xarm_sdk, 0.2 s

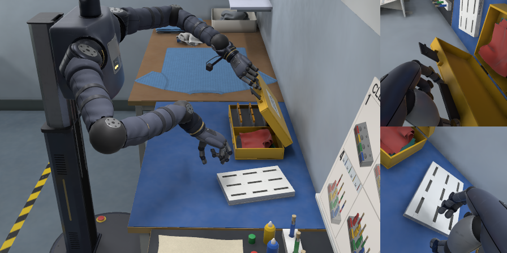R 478 -218 118, 0 0 -100, 98 20 0, 44, tips 15 18 124, 24 76 125, 6 77 125, -10 40 66, -21 39 59. L 635 159 237, 78 5 -62, -7 100 0, 44, tips 15 -6 124, 14 -85 125, 6 -45 63, -10 -42 56, -22 -42 51. Base. Camera 512 -1496 946, -8 87 -48, 100 8 -1
right.set_servo_cartesian([478.3, -218.1, 118.1, -179.9, 0.1, 101.4])
right.set_gripper_position(387)
right.move_thumb(14.6, 17.6, 124.4)
right.move_index(23.7, 76.1, 125.4)
right.move_middle(6.3, 76.5, 125.3)
right.move_ring(-9.7, 40.2, 65.8)
right.move_little(-21.0, 38.8, 59.4)
left.set_servo_cartesian([635.1, 159.4, 236.9, -179.6, 51.8, -175.8])
left.set_gripper_position(390)
left.move_thumb(15.0, -6.1, 124.2)
left.move_index(14.4, -85.2, 125.2)
left.move_middle(6.2, -45.2, 63.0)
left.move_ring(-10.4, -42.5, 55.7)
left.move_little(-22.0, -42.2, 50.9)
base.move(0.0, 0.0, 0.0)

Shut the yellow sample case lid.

right.set_servo_cartesian([478.1, -218.6, 118.1, -179.9, 0.1, 101.4])
right.set_gripper_position(388)
right.move_thumb(14.7, 17.4, 124.4)
right.move_index(23.6, 76.2, 125.4)
right.move_ring(-9.8, 40.1, 65.8)
right.move_little(-21.4, 38.9, 59.2)
left.set_servo_cartesian([627.3, 157.8, 232.7, -179.7, 51.8, -175.9])
left.set_gripper_position(257)
left.move_thumb(15.0, -28.1, 122.2)
left.move_index(16.3, -64.5, 123.3)
left.move_middle(6.3, -44.4, 63.7)
left.move_ring(-10.6, -42.8, 55.4)
left.move_little(-21.6, -42.1, 50.8)
base.move(-0.1, 0.0, 0.0)
